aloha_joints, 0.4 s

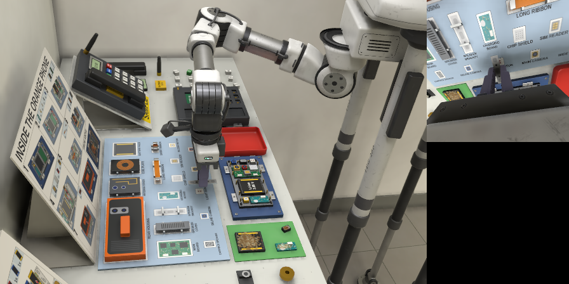R joints 14 103 -88 112 -77 88 85, 570 313 50, -1 0 -100, 22 -98 0, 13. Torso joints 579. Base. Camera 538 1168 777, 1 -81 -58, -100 -7 7
[0.236, 1.796, -1.528, 1.950, -1.339, 1.527, 1.492, 0.12, 0.579, 0.000, 0.000, 0.000]

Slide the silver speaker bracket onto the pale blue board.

[0.048, 1.764, -1.597, 1.630, -1.380, 1.529, 1.355, 0.09, 0.579, 0.000, 0.000, 0.000]
